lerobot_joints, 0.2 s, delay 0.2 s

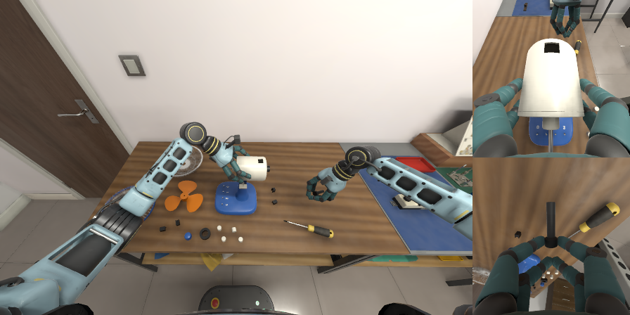R joints 46 69 -58 100 -89 74 1, 445 -300 138, 0 31 -95, -92 -38 -12, 14, tips 19 -15 131, 19 15 131, -19 7 131, -19 -5 131. L joints 42 15 -36 89 72 -84 43, 500 -29 233, -1 -71 -71, -100 2 -1, 77, tips 19 46 130, 19 -47 131, -19 -48 131, -19 48 131. Torso joints 781. Base. Head 0 47. Camera 131 -2 681, 68 0 -73, 0 -100 0
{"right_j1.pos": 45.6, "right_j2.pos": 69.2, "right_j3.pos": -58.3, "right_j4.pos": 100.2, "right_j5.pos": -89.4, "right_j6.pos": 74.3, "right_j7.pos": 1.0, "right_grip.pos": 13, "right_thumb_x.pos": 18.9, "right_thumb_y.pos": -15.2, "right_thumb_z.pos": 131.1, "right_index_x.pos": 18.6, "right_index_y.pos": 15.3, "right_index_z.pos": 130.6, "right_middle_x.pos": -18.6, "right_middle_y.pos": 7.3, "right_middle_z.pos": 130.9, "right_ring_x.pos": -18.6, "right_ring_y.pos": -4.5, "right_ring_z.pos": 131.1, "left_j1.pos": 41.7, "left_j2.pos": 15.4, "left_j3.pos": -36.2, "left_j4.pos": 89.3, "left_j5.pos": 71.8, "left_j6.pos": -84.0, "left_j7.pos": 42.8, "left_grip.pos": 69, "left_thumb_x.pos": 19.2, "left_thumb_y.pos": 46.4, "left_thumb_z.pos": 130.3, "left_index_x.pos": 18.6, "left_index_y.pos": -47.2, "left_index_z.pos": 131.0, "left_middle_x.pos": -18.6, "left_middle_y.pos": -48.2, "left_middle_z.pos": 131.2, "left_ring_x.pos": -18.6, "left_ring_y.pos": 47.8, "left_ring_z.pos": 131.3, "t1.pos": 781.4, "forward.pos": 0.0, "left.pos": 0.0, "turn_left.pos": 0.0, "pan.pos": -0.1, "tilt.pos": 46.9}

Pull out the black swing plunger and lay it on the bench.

{"right_j1.pos": 41.5, "right_j2.pos": 62.0, "right_j3.pos": -67.0, "right_j4.pos": 93.4, "right_j5.pos": -111.5, "right_j6.pos": 70.4, "right_j7.pos": 0.5, "right_grip.pos": 0, "right_thumb_x.pos": 18.9, "right_thumb_y.pos": -9.7, "right_thumb_z.pos": 129.4, "right_index_x.pos": 16.6, "right_index_y.pos": 8.3, "right_index_z.pos": 127.6, "right_middle_x.pos": -18.6, "right_middle_y.pos": -0.8, "right_middle_z.pos": 127.6, "right_ring_x.pos": -18.6, "right_ring_y.pos": 4.0, "right_ring_z.pos": 127.1, "left_j1.pos": 41.9, "left_j2.pos": 15.2, "left_j3.pos": -36.4, "left_j4.pos": 88.7, "left_j5.pos": 71.6, "left_j6.pos": -84.1, "left_j7.pos": 42.8, "left_grip.pos": 56, "left_thumb_x.pos": 18.8, "left_thumb_y.pos": 14.4, "left_thumb_z.pos": 126.3, "left_index_x.pos": 19.6, "left_index_y.pos": -0.2, "left_index_z.pos": 120.0, "left_middle_x.pos": -17.6, "left_middle_y.pos": -1.2, "left_middle_z.pos": 121.2, "left_ring_x.pos": -17.6, "left_ring_y.pos": 2.9, "left_ring_z.pos": 122.3, "t1.pos": 781.3, "forward.pos": 0.0, "left.pos": -0.1, "turn_left.pos": 0.0, "pan.pos": -0.1, "tilt.pos": 46.9}
